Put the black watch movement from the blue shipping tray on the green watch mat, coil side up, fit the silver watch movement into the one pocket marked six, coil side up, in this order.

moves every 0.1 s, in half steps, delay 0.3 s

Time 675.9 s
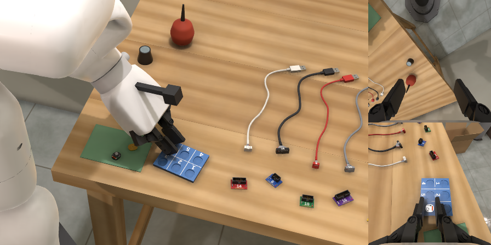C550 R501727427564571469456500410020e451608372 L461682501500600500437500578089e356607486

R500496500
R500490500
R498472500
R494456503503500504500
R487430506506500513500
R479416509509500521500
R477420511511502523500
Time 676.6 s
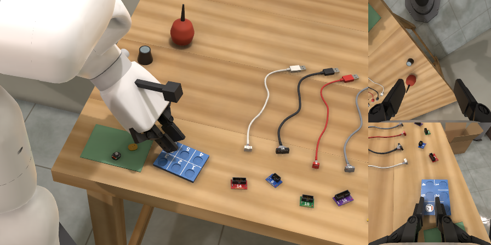C550 R500723427563571469456500410020e451608370 L461682501500600500437500578089e356607486

R477440511509502519500
R485460508504502514500
R489474506503500508500
R495488505501500504500
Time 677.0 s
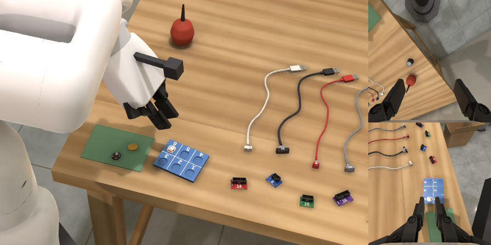C550 R497709429554580474456501410020e455607354 L461682501500600500437500578089e356607486

hold
hold
hold
R500500500
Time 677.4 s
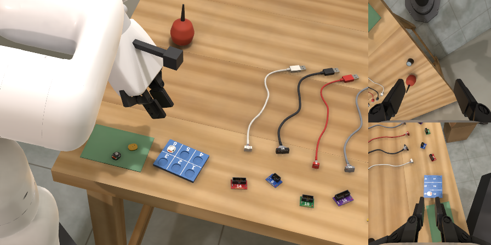C550 R495704430550583476456500410020e456607349 L461682501500600500437500578089e356607486

hold
hold
hold
hold
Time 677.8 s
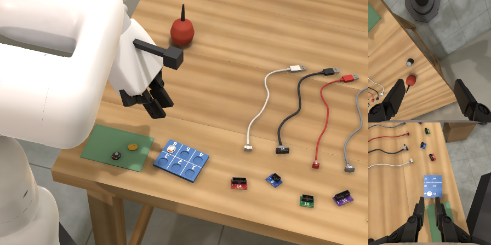C550 R495704430550583475456500410020e456607349 L461682501500600500437500578089e356607486

hold
hold
hold
hold
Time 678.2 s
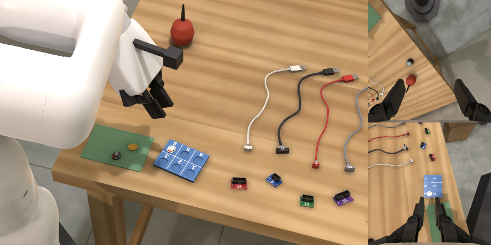C550 R495704430550583475456500410020e456607349 L461682501500600500437500578089e356607486

done
